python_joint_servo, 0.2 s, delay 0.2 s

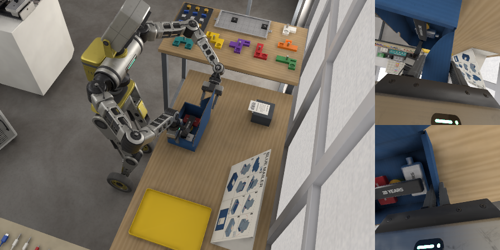R joints 82 35 -109 111 -116 69 -97, 407 -120 57, 18 -1 -98, 0 -100 1, 9. L joints 76 46 -96 83 -35 49 -85, 492 92 151, 1 -85 -53, 100 1 0, 58. Torso joints 452. Base. Camera 758 -1014 1579, -18 54 -82, 93 36 3
right.servo_j([1.436, 0.618, -1.910, 1.933, -2.022, 1.203, -1.699])
right.gripper.move(0.009)
left.servo_j([1.323, 0.804, -1.677, 1.440, -0.617, 0.847, -1.490])
left.gripper.move(0.058)
torso.move(0.452)
base.move(0.000, 0.000, 0.000)

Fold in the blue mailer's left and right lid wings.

right.servo_j([1.433, 0.617, -1.911, 1.927, -2.021, 1.193, -1.711])
right.gripper.move(0.007)
left.servo_j([1.327, 0.772, -1.675, 1.416, -0.621, 0.846, -1.480])
left.gripper.move(0.048)
